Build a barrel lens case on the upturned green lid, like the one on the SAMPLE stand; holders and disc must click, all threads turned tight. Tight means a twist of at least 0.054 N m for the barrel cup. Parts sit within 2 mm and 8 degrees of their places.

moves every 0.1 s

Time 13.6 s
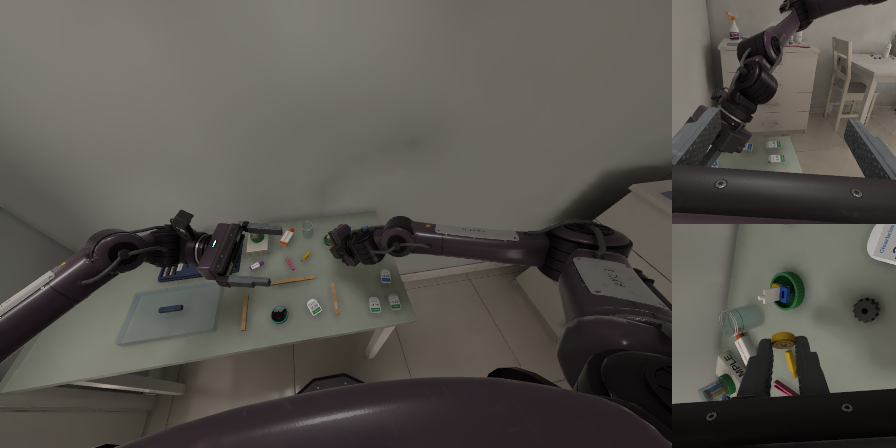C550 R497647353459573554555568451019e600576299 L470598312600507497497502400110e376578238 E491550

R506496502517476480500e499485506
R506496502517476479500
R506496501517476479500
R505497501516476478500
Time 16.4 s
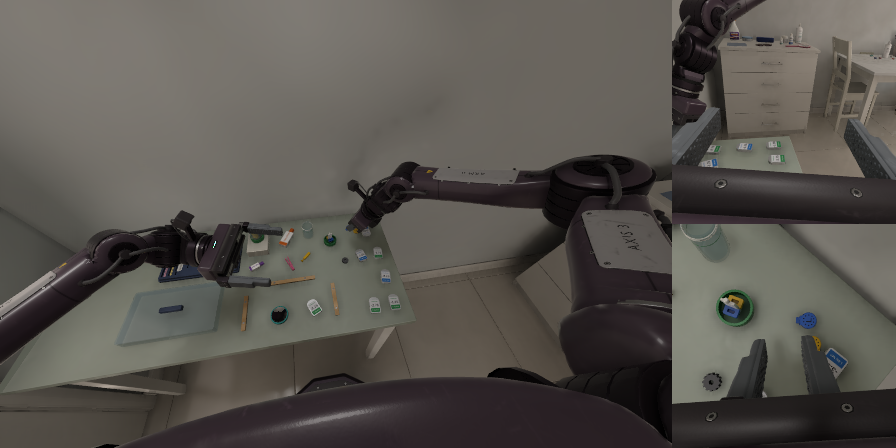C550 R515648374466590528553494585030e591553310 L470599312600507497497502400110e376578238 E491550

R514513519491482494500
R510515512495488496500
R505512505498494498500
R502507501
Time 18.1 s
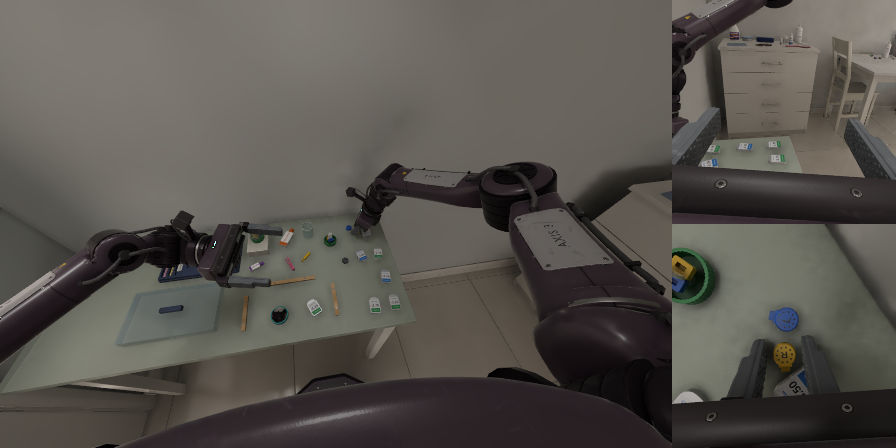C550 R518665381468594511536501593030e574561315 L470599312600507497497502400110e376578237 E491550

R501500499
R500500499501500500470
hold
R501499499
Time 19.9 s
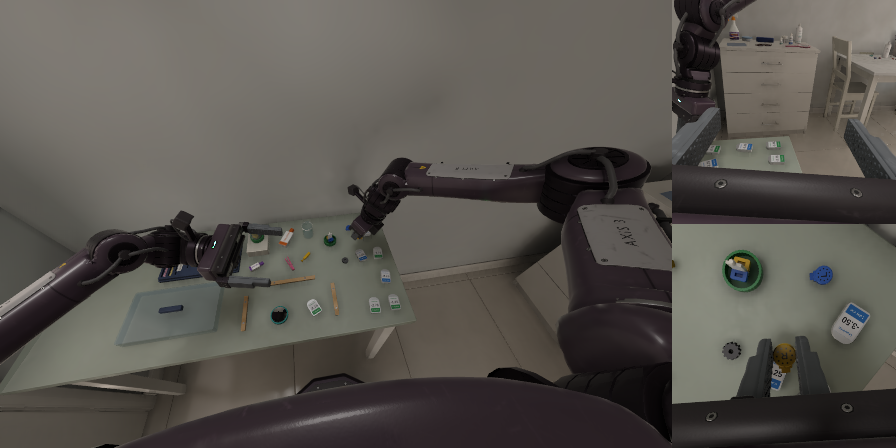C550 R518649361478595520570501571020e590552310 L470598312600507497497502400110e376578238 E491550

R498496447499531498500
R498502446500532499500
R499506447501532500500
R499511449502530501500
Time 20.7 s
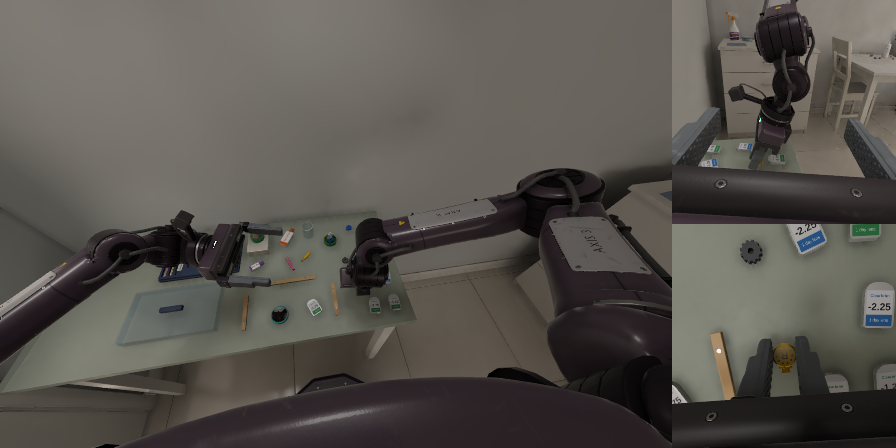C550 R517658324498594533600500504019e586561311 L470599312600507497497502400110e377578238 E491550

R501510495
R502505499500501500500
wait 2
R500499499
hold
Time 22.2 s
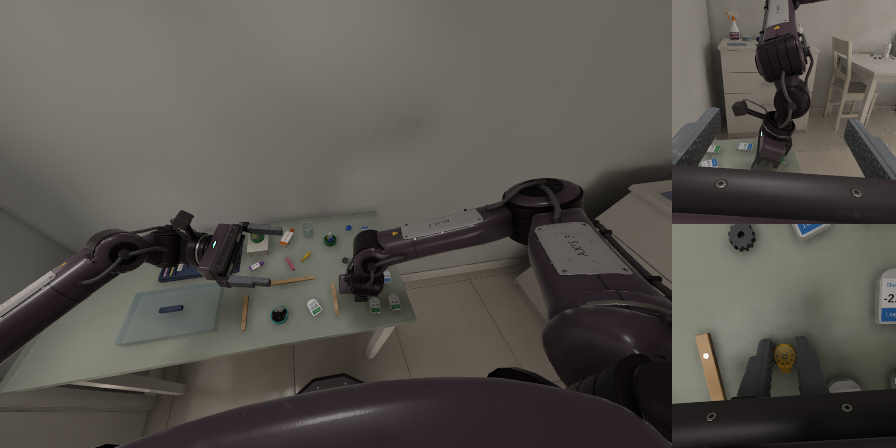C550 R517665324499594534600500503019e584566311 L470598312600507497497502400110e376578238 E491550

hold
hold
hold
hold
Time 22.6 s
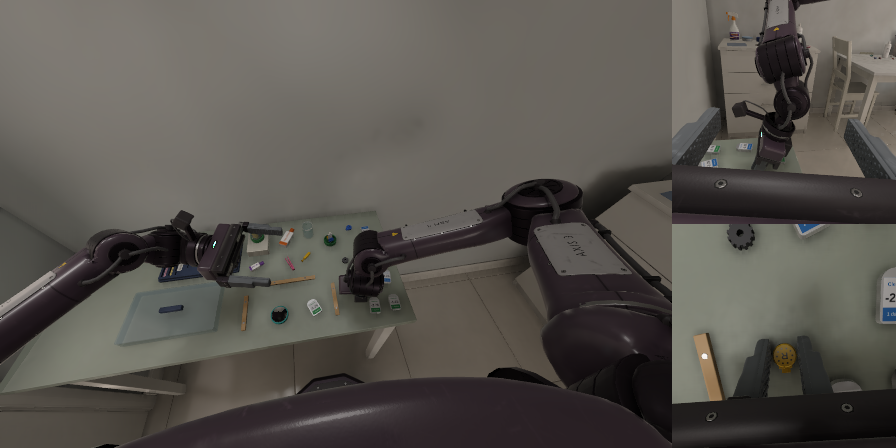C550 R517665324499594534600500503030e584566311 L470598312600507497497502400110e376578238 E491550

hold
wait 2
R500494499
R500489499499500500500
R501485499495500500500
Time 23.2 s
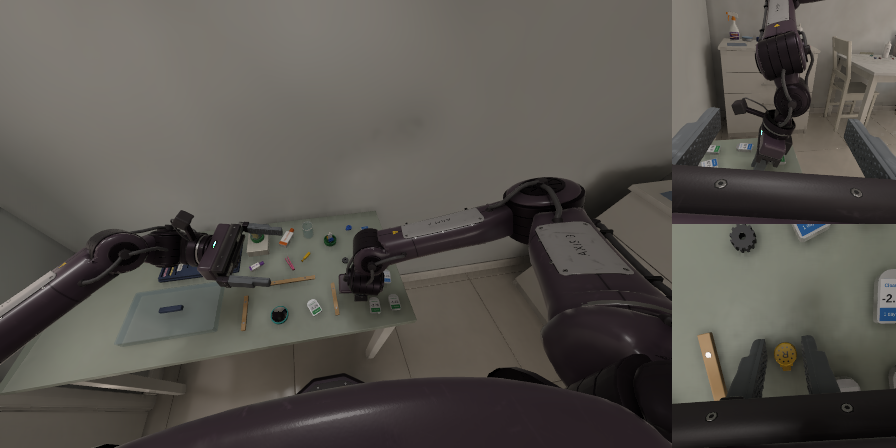C550 R517663324499594533600500503030e584565312 L470598312600507497497502400110e376578238 E491550

R501483499490500500500
R501486499482500499500
R501490499474500499500
R501493499469500499500e486489507
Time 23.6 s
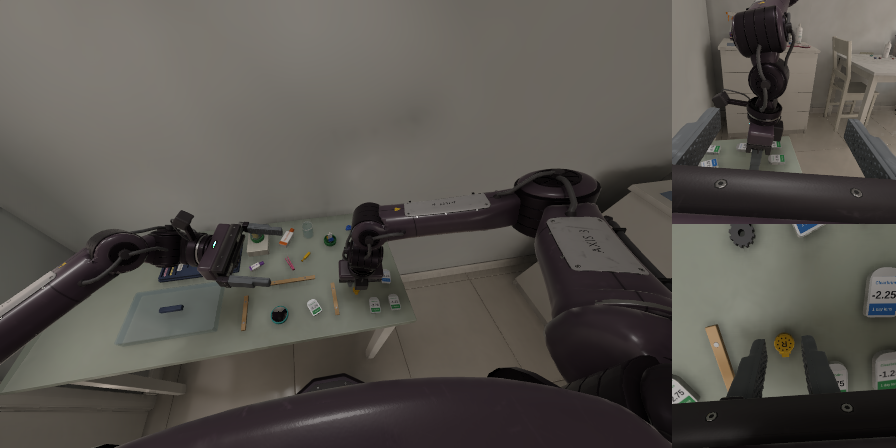C550 R517657324500600508600500503030e585561312 L470598312600507497497502400110e376578238 E491550

R500493498467500499500e474483511
R500493498466500499500e461481513
R501493498466500499500e450486513
R501495498470501500500e446493509
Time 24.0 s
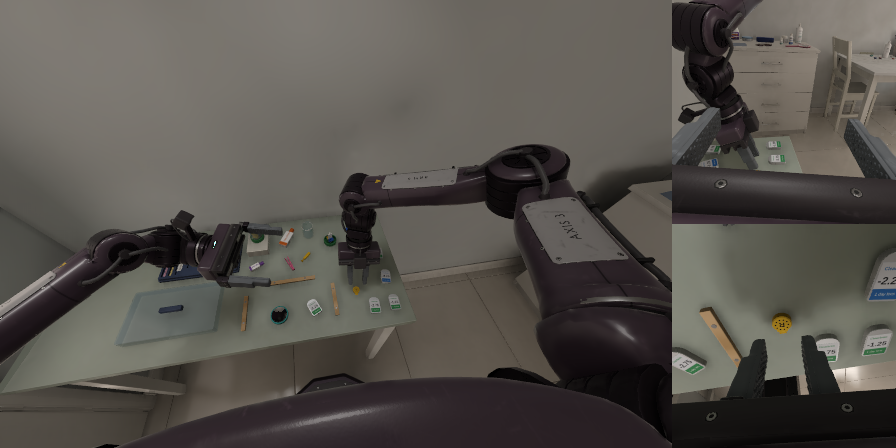C550 R517655324502591458600499504030e569554317 L470598312600507497497502400110e376578238 E491550

R500497499475501500500e442501504
R500499499484500500500
R499500499492500500500
Re484502500
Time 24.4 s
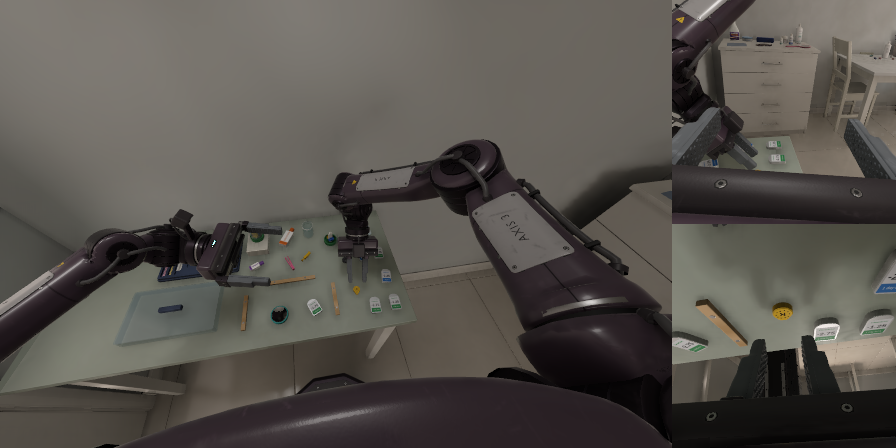C550 R517654324502577436600500503030e552554318 L471598312600507497497502400110e377578237 E491550

R502501498
hold
hold
hold
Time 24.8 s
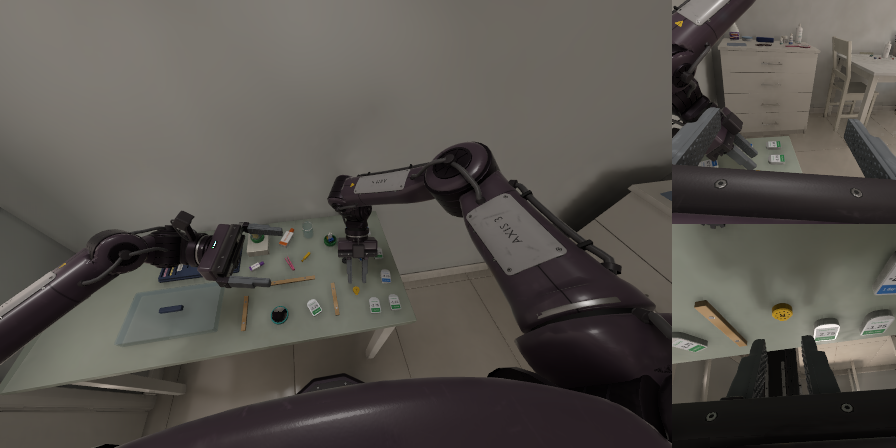C550 R517655324502577436600500503030e551555318 L471599312600507497497502400110e376578238 E491550

R501502497
R501507496
R501512494499500500500
R501515493
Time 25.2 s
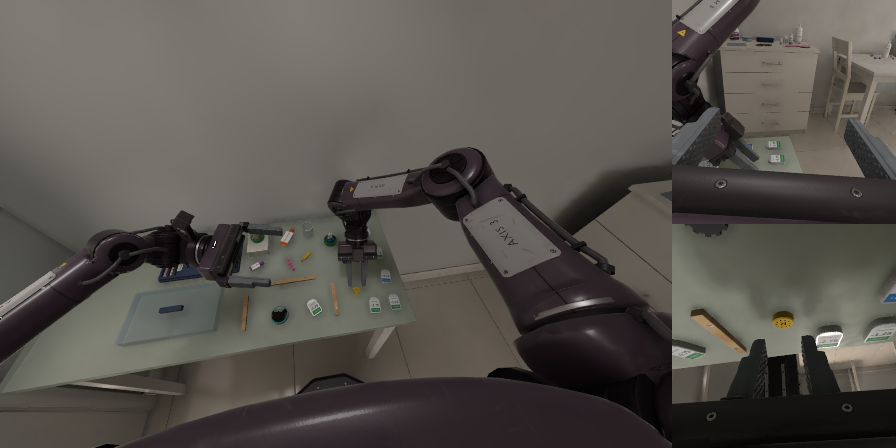C550 R517659322502576435600500503030e550557317 L471599312600507497497502400110e376578238 E491550

R501516493
R502513495
R502508496
R501504498
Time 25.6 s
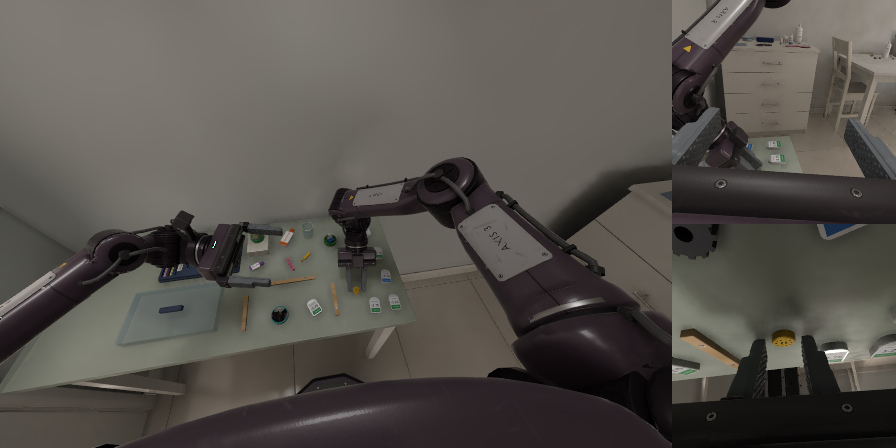C550 R517664321502576435600500503030e550561317 L471599312600507497497502400110e377578238 E491550

R501502498
hold
hold
R501499499500499501470
hold
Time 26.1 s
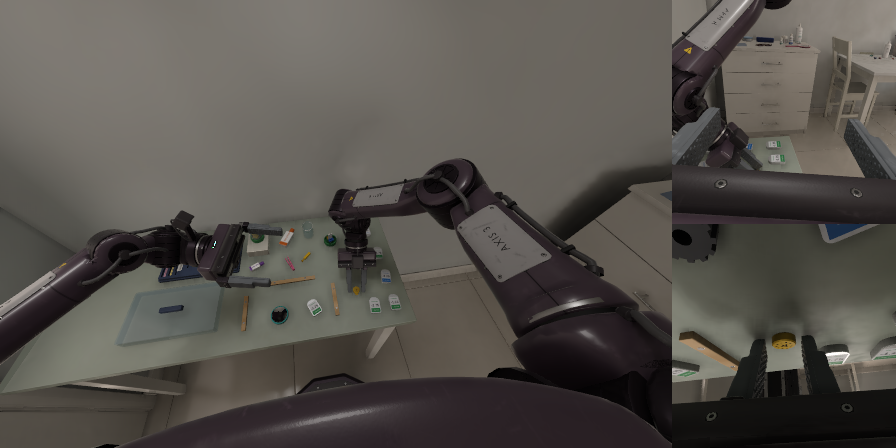C550 R517664321502576435600500504030e549562317 L471599312600507497497502400110e377578238 E491550

hold
hold
hold
hold
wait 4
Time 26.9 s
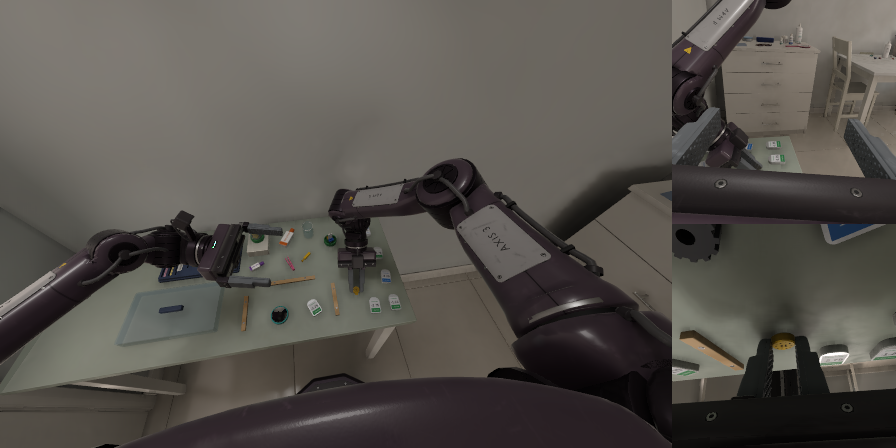C550 R517664321502576435600500504019e549562317 L471599312600507497497502400110e377578238 E491550

R502499497
hold
hold
R501500499
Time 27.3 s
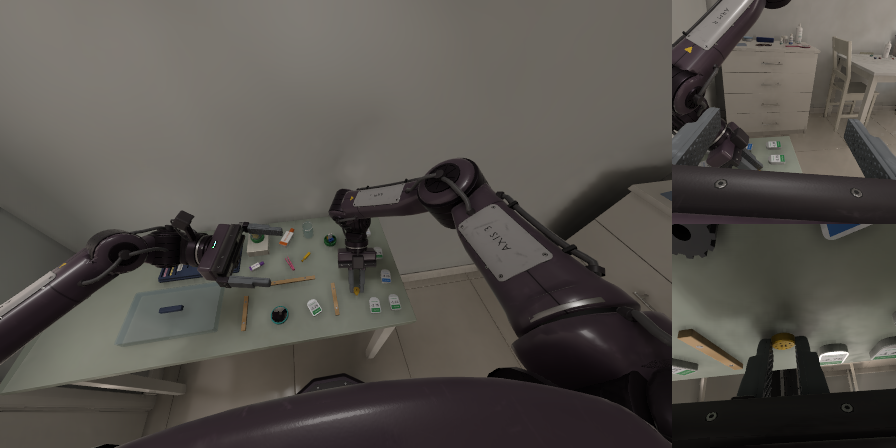C550 R517664321502576435600500504019e550561317 L471599312600507497497502400110e376578238 E491550

hold
R501499498
R501494498
R501488499501500500500
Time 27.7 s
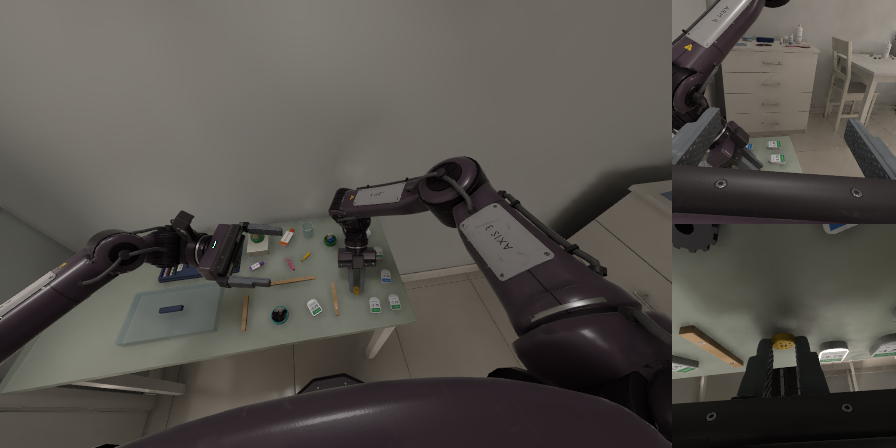C550 R517663321502576435600500504019e550561317 L471599312600507497497502400110e377578238 E491550

R500480502503500501500
R499475504507499503500
R498476510515497506500
R495480518523495510500
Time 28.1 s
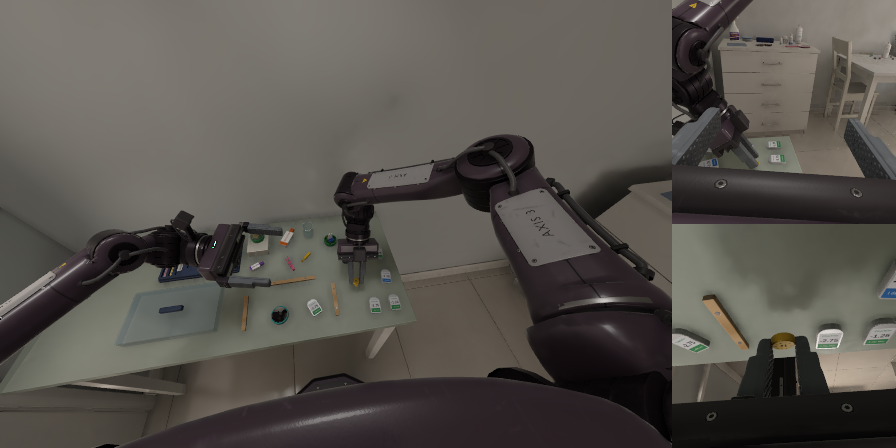C550 R516653324499586449599506508019e562552318 L471599312600507497497502400110e377578238 E491550

R491484525529494513500
R489487528534493513500
R488489529536492513500e535484489
R488489529536492512500
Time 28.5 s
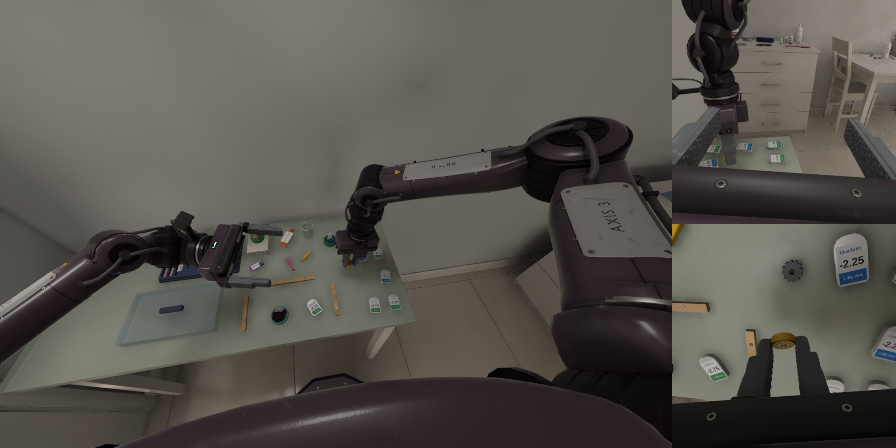C550 R510649337484599496595517526019e580544314 L470599312600507497497502400110e376578238 E491550

R489490529537492510500
R490492529537492509500
R489494529537492508500
R490496526535493506500e515521494
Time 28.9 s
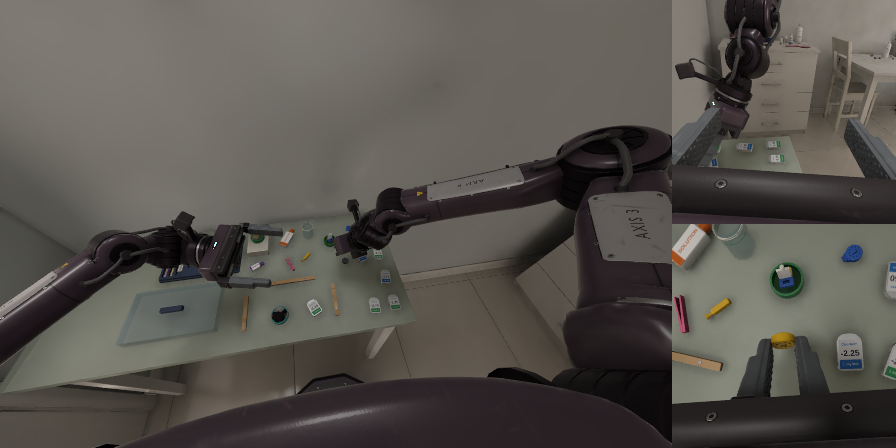C550 R505645350469584545589509545019e590544310 L470599312600507497497502400110e376578238 E491550

R493502520528495504500e513529495
R497507513520497502500e509528496
R500510507512499501500e503521498
R501510502e501515499
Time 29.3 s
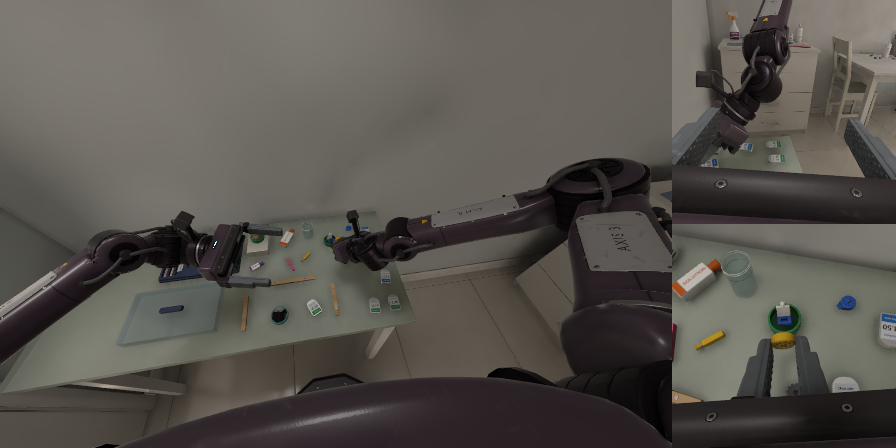C550 R503647355465569563587500549019e594554308 L470599312600507497497502400110e376578238 E491550

R501507500
hold
hold
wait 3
R500500499
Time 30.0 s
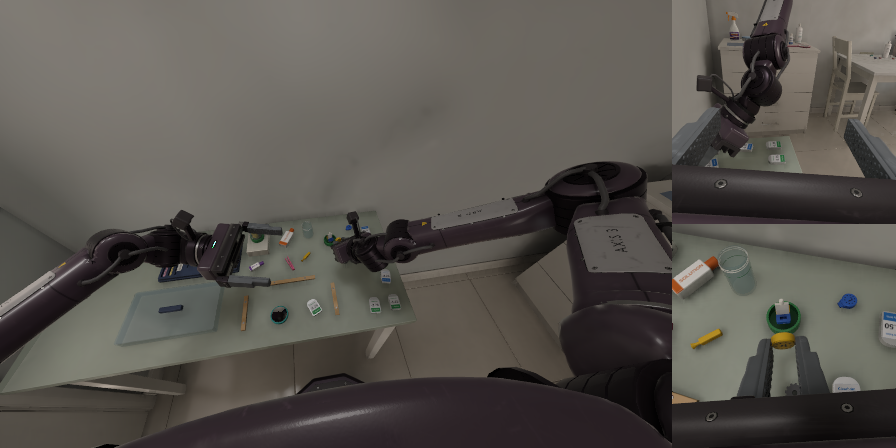C550 R503648355465569563587500549019e594556308 L470598312600507497497502400110e376578238 E491550

hold
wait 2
R498500503
R496500508
R492499515
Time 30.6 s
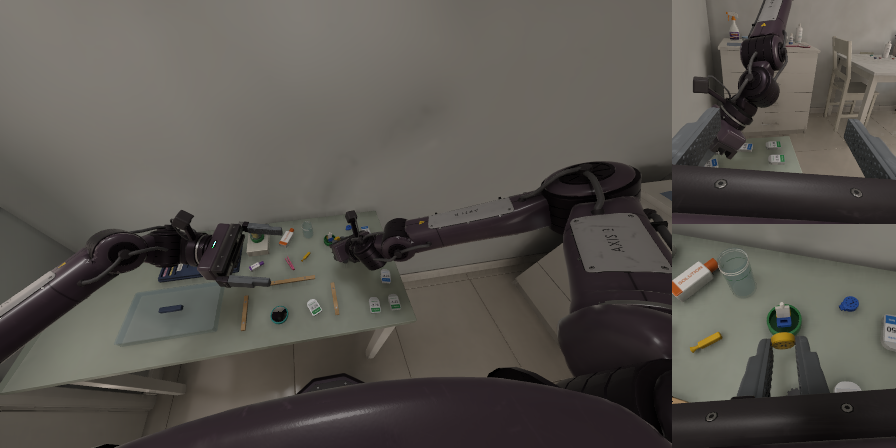C550 R502648357465569563587500549019e593556309 L470598312600507497497502400110e376578238 E491550

R489499520
R487500522
R487500522
R491504518
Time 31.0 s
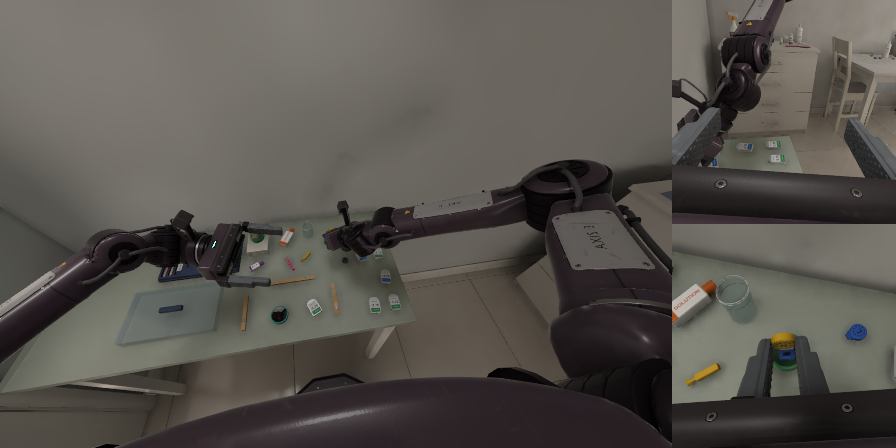C550 R497649367465569563587500549019e586558312 L470598312600507497497502400110e376578238 E491550

R494508512
R498511505500500500500
R500513500
R501513498
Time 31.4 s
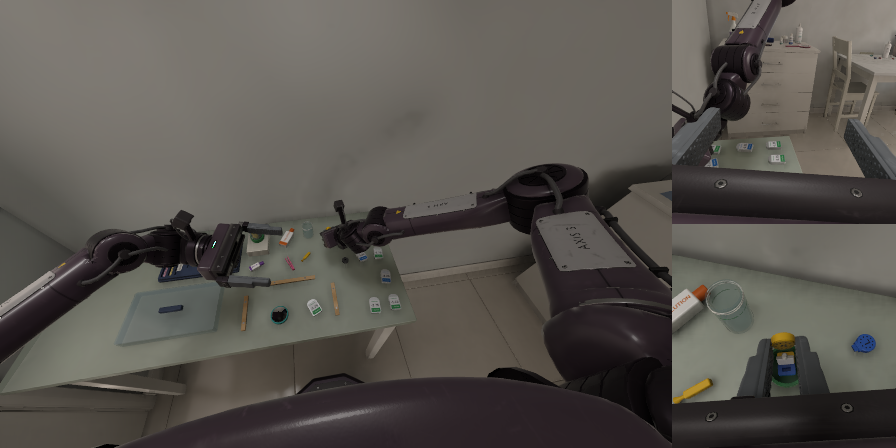C550 R495653370465569563587500549019e582561313 L470598312600507497497502400110e376578238 E491550

R502511498
R502507498
R501503498
R501501499
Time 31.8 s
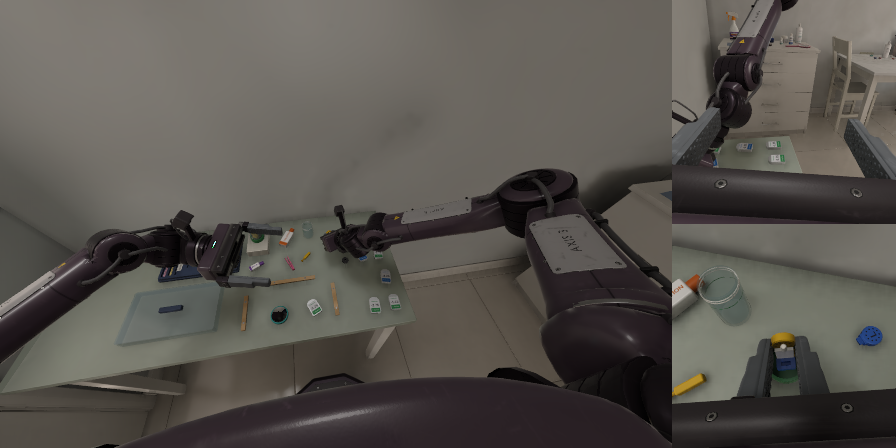C550 R495657370465569563587500549019e582563313 L470598312600507497497502400110e376578238 E491550

hold
hold
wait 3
R501498499
hold
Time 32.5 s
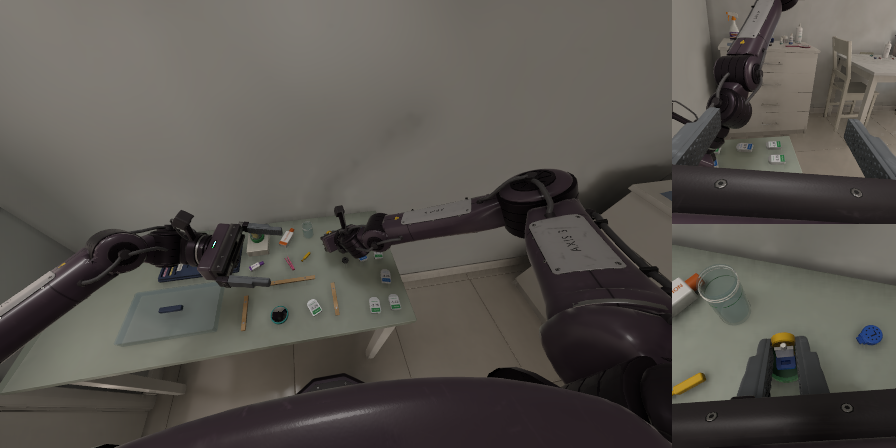C550 R495657370465569563587500549019e582563313 L470598312600507497497502400110e376578238 E491550

R501498500
hold
hold
R501500499
R501501499
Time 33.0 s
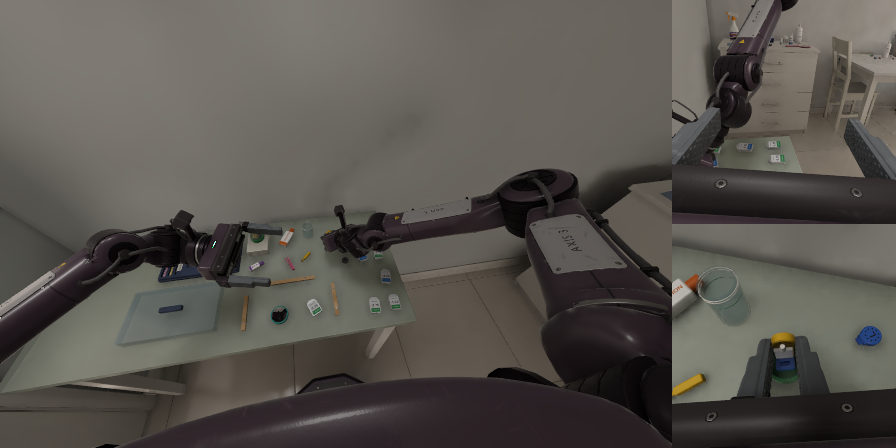C550 R495657370465569563587500549019e582563313 L470598312600507497497502400110e376578238 E491550

R501502498
R501502498
R501502499501500501500
R501502499502500501500
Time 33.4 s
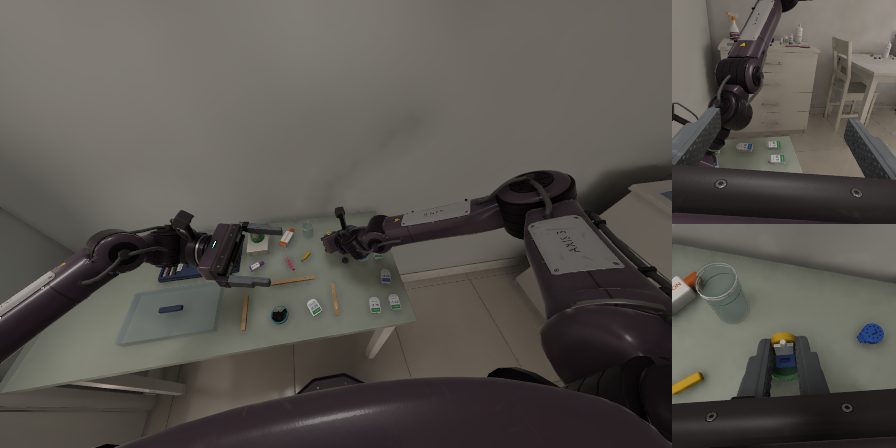C550 R495658370464568564587500549019e582563313 L470598312600507497497502400110e376578238 E491550

R501503499502500501500
R500504499502500501500
R501507498501500501500
R501509498
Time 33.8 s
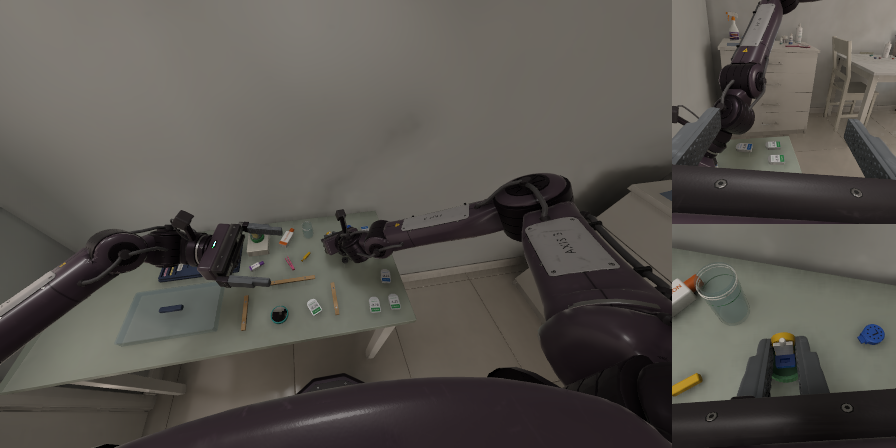C550 R495659370463565566588500548019e581565313 L470598312600507497497502400110e376578238 E491550

R501511498
R501512498
R501512498498500499500
R502511498
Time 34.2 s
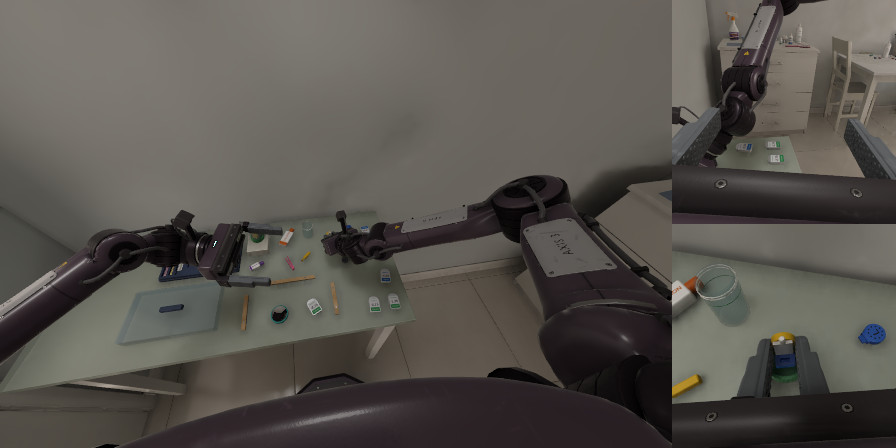C550 R495659371463564568588501548019e581566314 L470598312600507497497502400110e376578239 E491550

R502508498
R502504498e496496502
R502500498e497494502
R501497498e499496501
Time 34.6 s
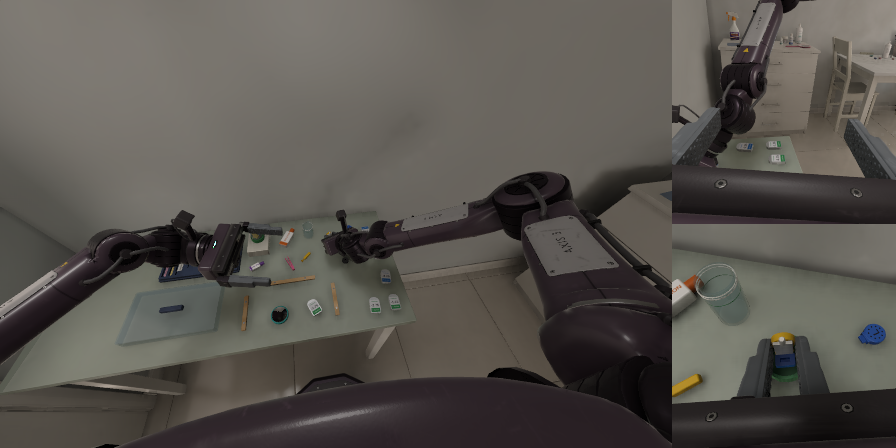C550 R495659370463566566588501548019e581564313 L470599312600507497497502400110e377578238 E491550

R501496498e501499500
hold
hold
hold
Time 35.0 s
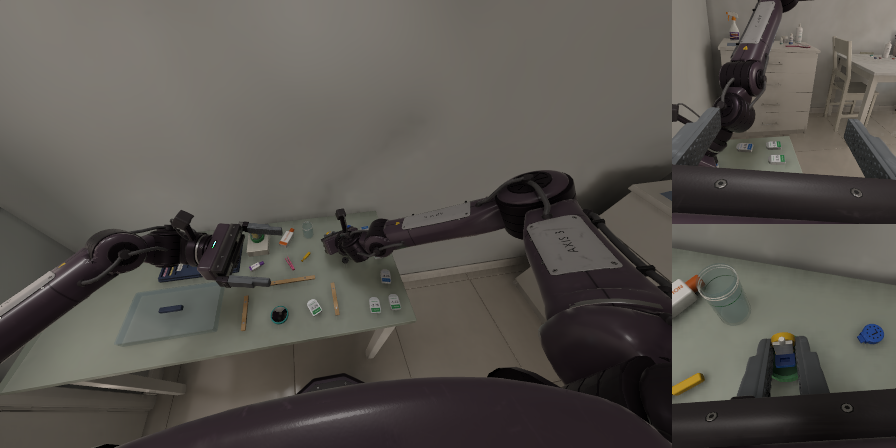C550 R495658370463566566588500548019e581563313 L470598312600507497497502400110e376578238 E491550

hold
R501501499
R501502499
R501502499501499500500
R501502499501499500513
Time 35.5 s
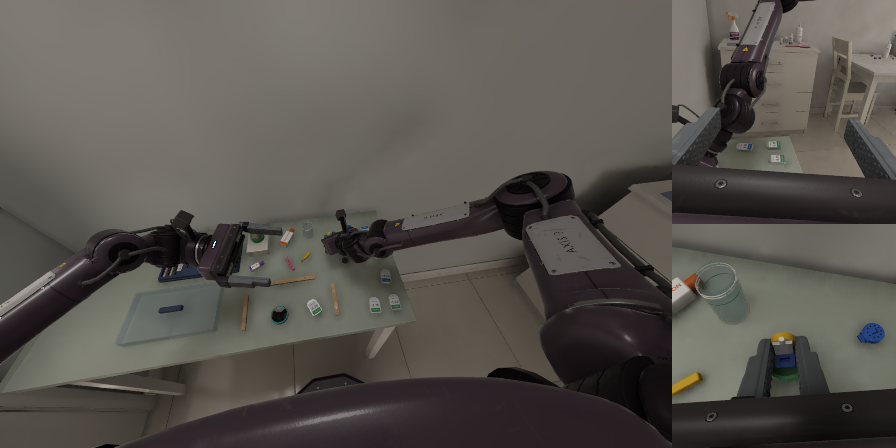C550 R495659370463566566587500549019e581564313 L470598312600507497497502400110e376578238 E491550

hold
hold
hold
hold
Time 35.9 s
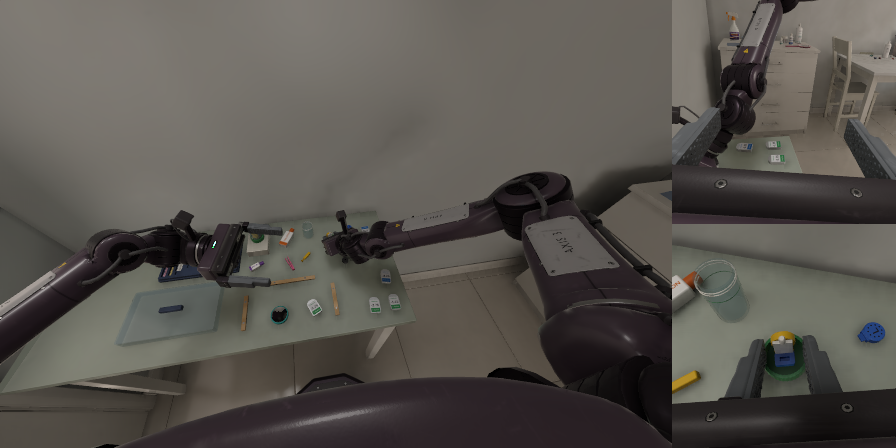C550 R495660370463565566587500549032e581564313 L470598312600507497497502400110e376578238 E491550

hold
hold
hold
R501495498
R503489495
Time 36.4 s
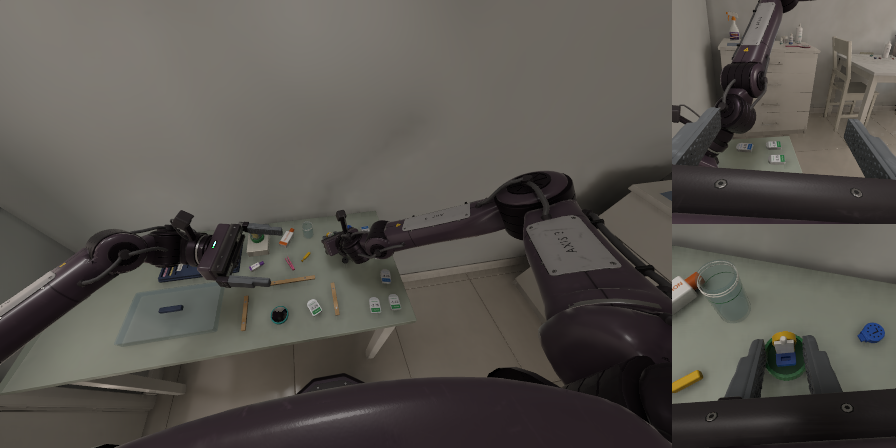C550 R495658369463566566587500549032e582564313 L470598312600507497497502400110e376578238 E491550

R505481492
R506475491499501500500
R509475494496504500500
R511478499492508500500
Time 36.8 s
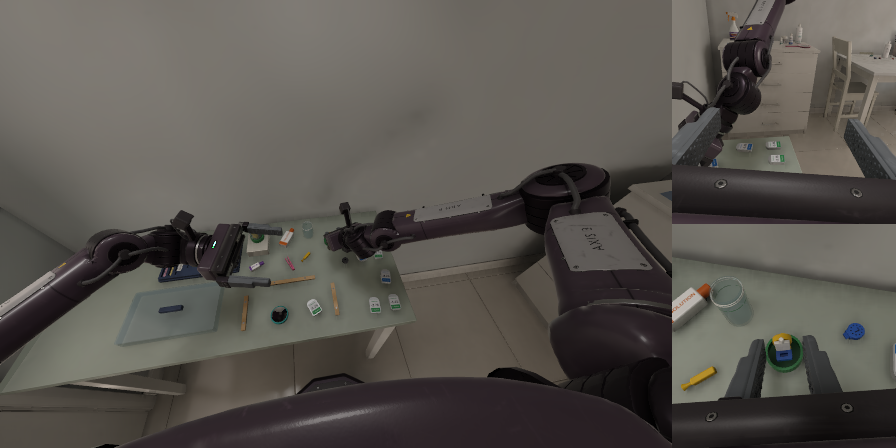C550 R499649366466568565589502545032e587559311 L470598312600507497497502400110e376578238 E491550

R514485509486515500500
R517492519481521500500
R518498524480526499500e471500511
R519502525480529497500e461501514
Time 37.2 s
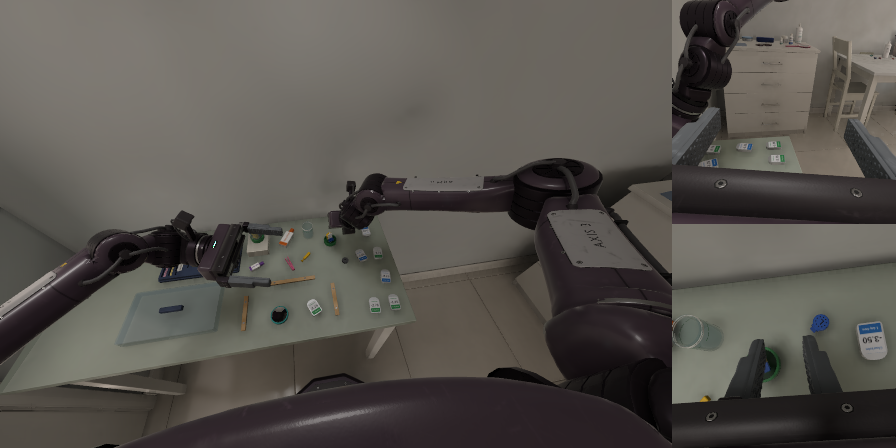C550 R505646375486584552599509512032e583558313 L470599312600507497497502400110e376578238 E491550

R519507524482530496500e454505513
R518511521484529495500
R514514515489523496500
R510515509493516496500
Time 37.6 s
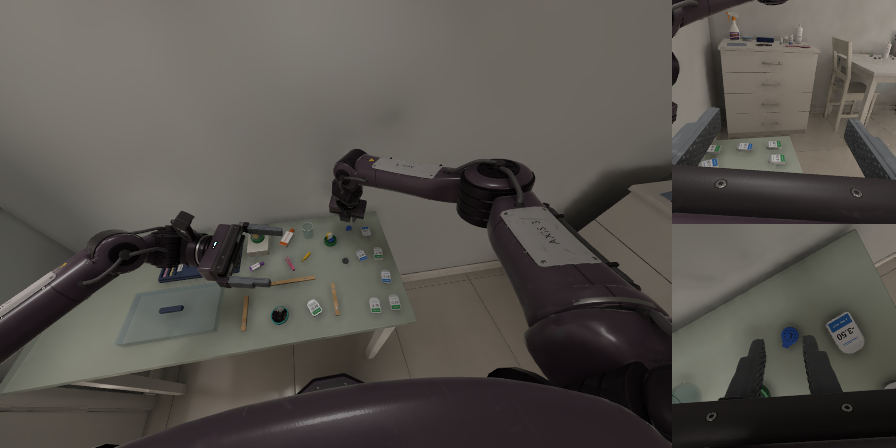C550 R513652383508594534596502473032e565561317 L471599312600507497497502400110e377578237 E491550

R506513504497509498500
R502509501
R502504500
hold
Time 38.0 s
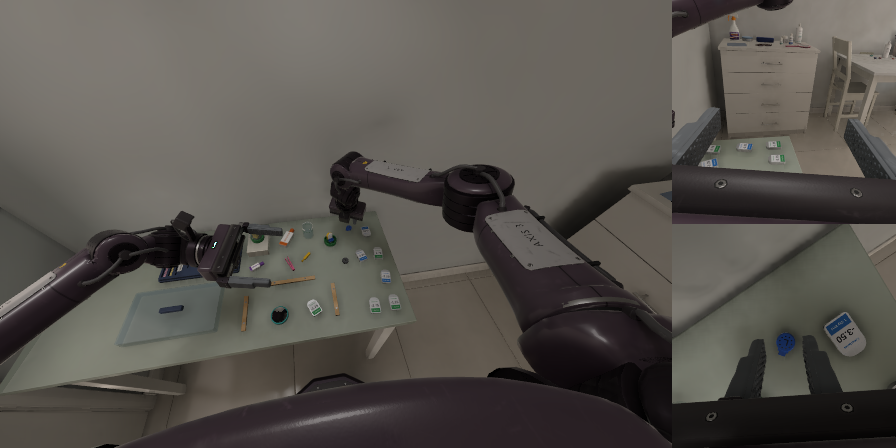C550 R513655384511594532595500468032e559563317 L471599312600507497497502400110e376578238 E491550

hold
hold
R501503499
R501508500
R502514501500500499500
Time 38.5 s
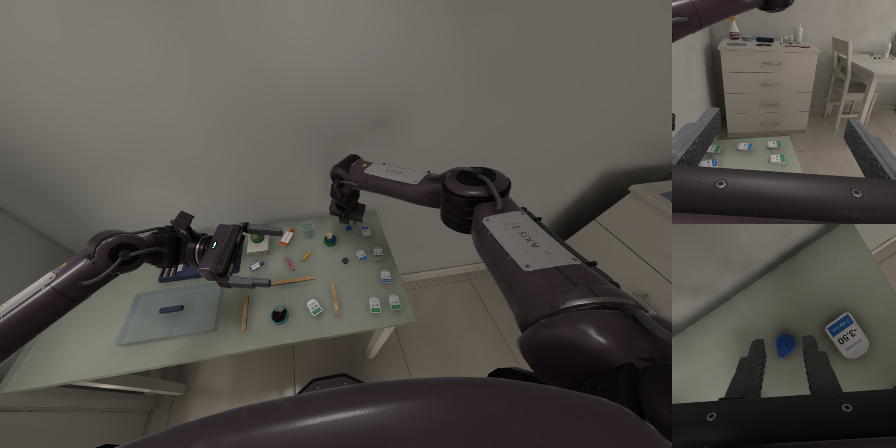C550 R513658385511594532595500468032e558564317 L470599312600507497497502400110e376578238 E491550

R502517501
R502516501500501500500
R502513501
R502508500
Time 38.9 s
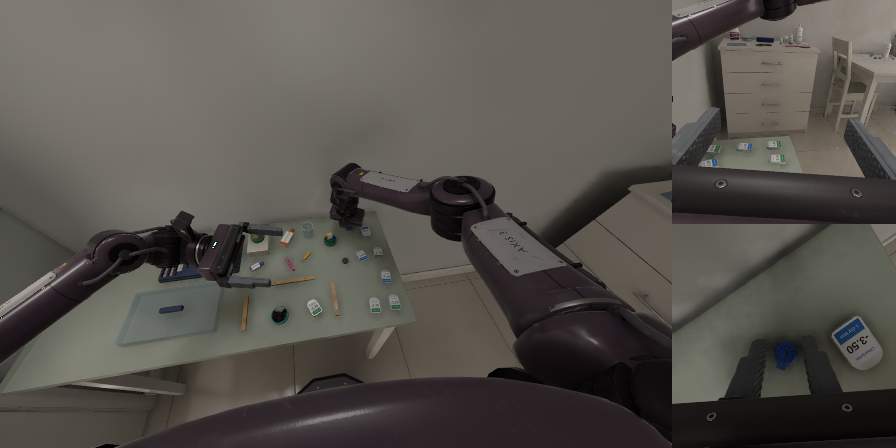C550 R514665386512594532594499467032e555568316 L471599312600507497497502400110e377578237 E491550

R501505499
hold
hold
R502499499501500500468
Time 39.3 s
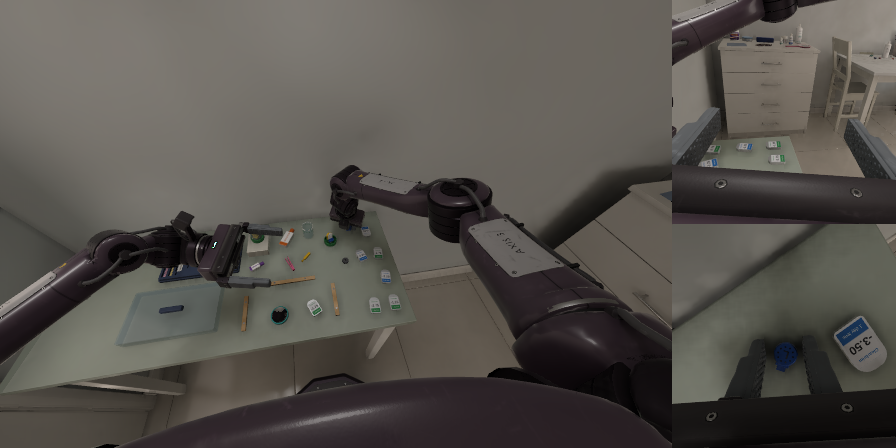C550 R514666386512594532594499467032e554569316 L471599312600507497497502400110e377578238 E491550

R502499499
R501499498500500500500
hold
R501499499
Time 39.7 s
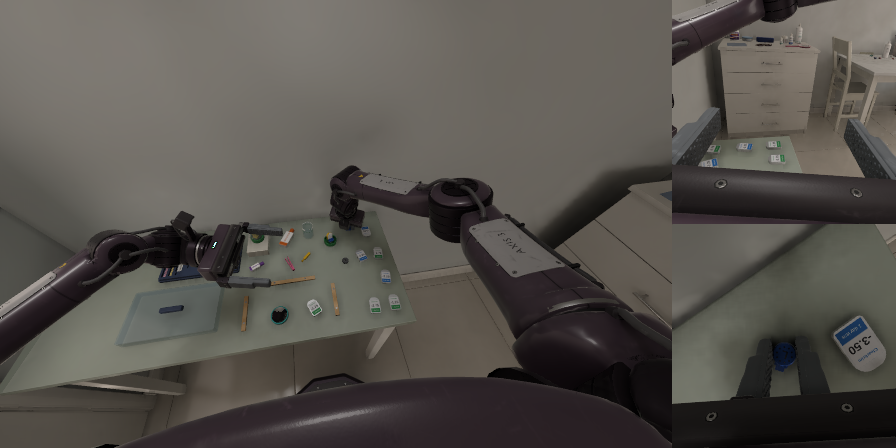C550 R514666386512594532594499467020e554569316 L471599312600507497497502400110e377578238 E491550

hold
hold
hold
R501494499
R501488498
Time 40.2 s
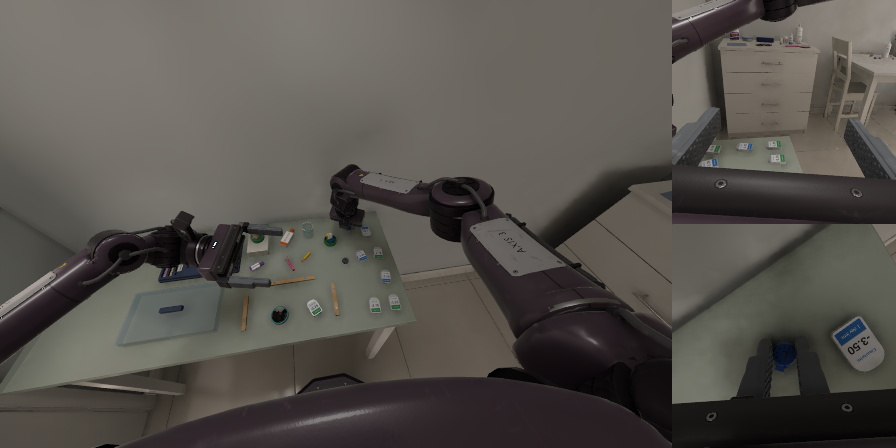C550 R514664386512594532595499467020e555569316 L471599312600507497497502400110e377578237 E491550

R502480496500499501500
R503475492
R505474481500496501500
R507477468499493500500
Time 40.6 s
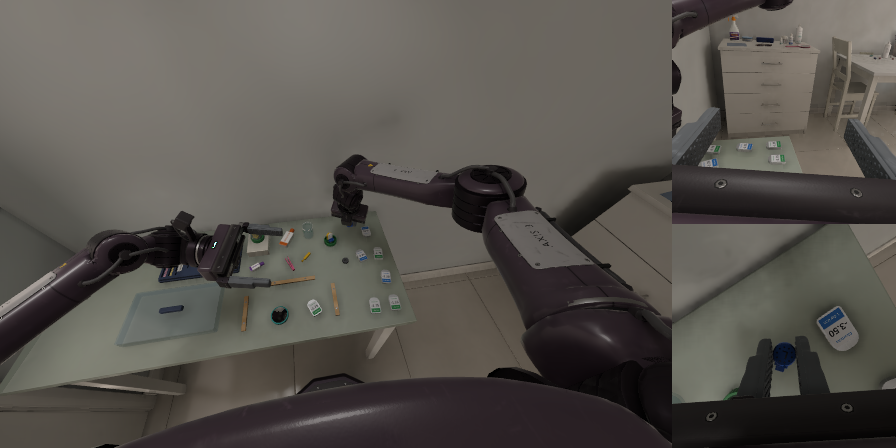C550 R515654380509594533596500472020e563563316 L471599312600507497497502400110e377578237 E491550

R509482457499490500500
R509488449499488500500e539490493
R510496445500487500500e536492491
R510502444500487499500e532497490
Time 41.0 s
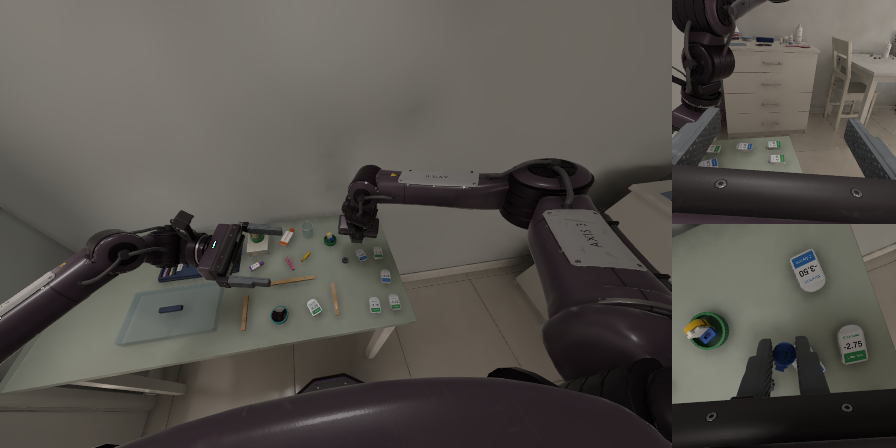C550 R519649358503594535599500490020e581558314 L470598312600507497497502400110e376578238 E491550

R510509446499487499500
R509514451499488500500
R507518462500491500500
R505518475500494500500
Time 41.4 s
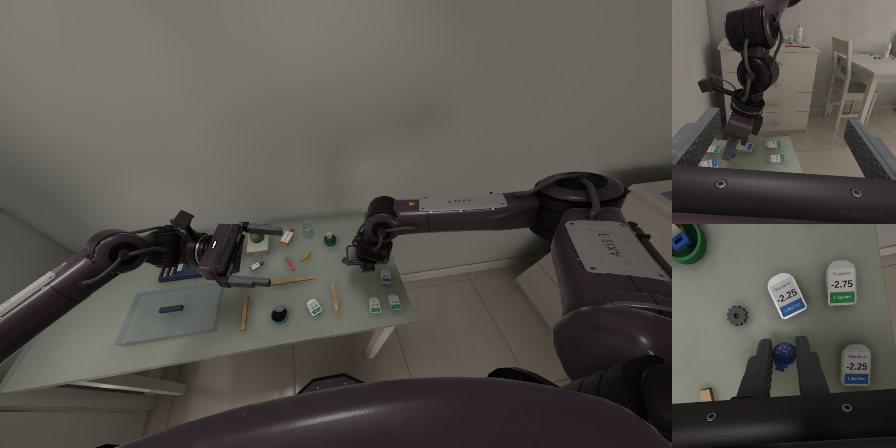C550 R522656340499594534600499506020e591561309 L470598312600507497497502400110e376578238 E491550

R503515487500497500500
R501510495
R501505498
hold
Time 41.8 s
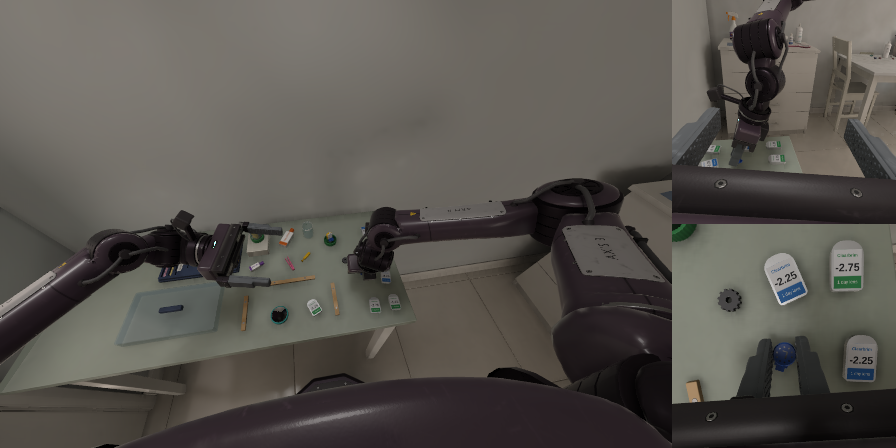C550 R522660337498594534600499507020e592563308 L470598312600507497497502400110e376578238 E491550

hold
hold
R500502500
R500505500
R500508500
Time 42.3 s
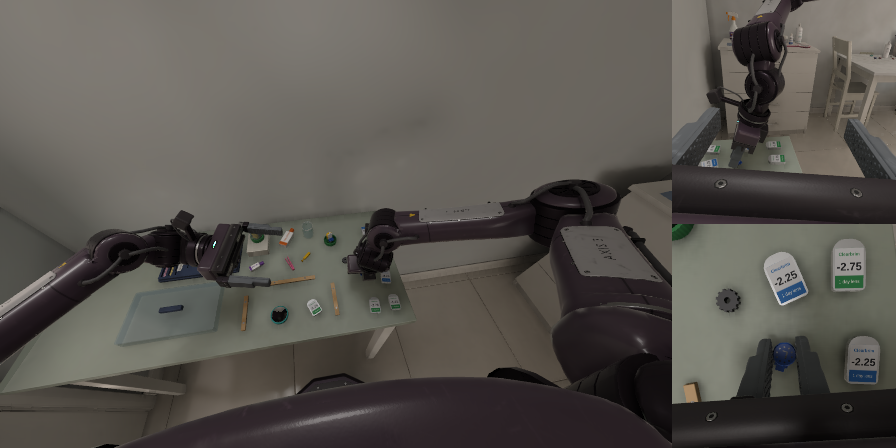C550 R522661338498594534600499507020e592564308 L470598312600507497497502400110e376578238 E491550

R500509500
R500508499
R500506500
R500504500
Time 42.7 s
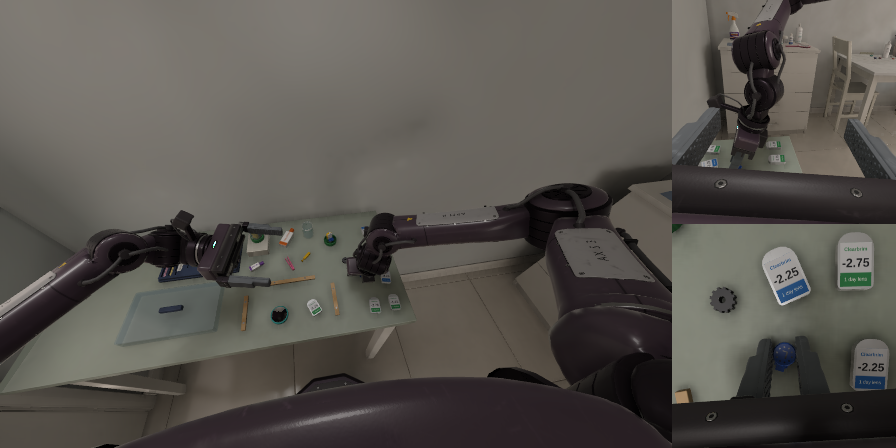C550 R522665338498594534600499507020e591566308 L470598312600507497497502400110e376578238 E491550

R500502499500500500511
hold
hold
hold
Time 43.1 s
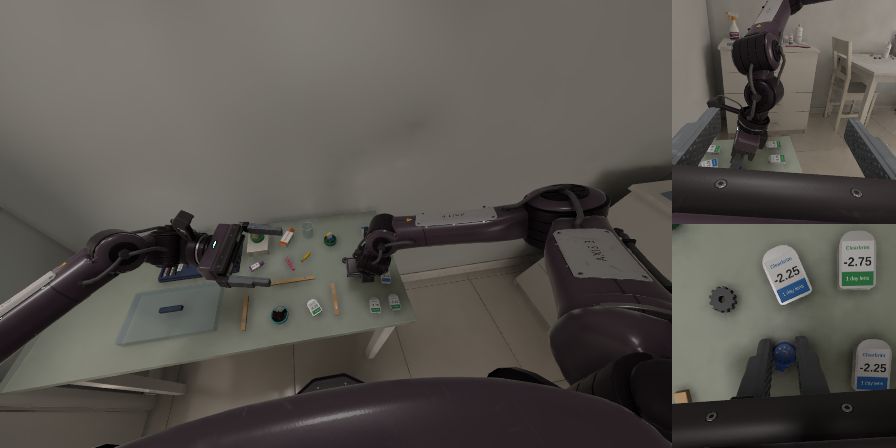C550 R522665338498594534600499507022e591566308 L470598312600507497497502400110e376578238 E491550

hold
hold
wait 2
R501494499
R501489499
